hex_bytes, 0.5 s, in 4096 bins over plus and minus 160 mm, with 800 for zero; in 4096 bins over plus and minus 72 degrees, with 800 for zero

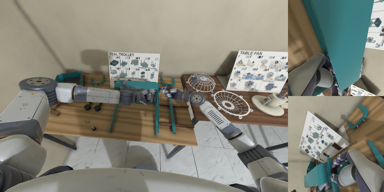R 113 459 447, -100 0 8, 7 54 84, 14, tips 15 32 124, 24 60 125, 6 62 125, -10 43 56, -22 42 51. L 69 463 436, 92 -6 40, 7 -96 -28, 0, tips 17 -40 124, 17 -51 126, 6 -45 63, -10 -43 56, -22 -42 51. Base. Head 5 49. Camera 619, 0 76 65, 100 0 0

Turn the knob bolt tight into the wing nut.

7FF7FA804800800800FE68008008008008008008008008008008008008008008008037BB80473A82C981FFF7FD7FA7F67FF8087FA8007F37F48027FF7F2800800800800800800800800
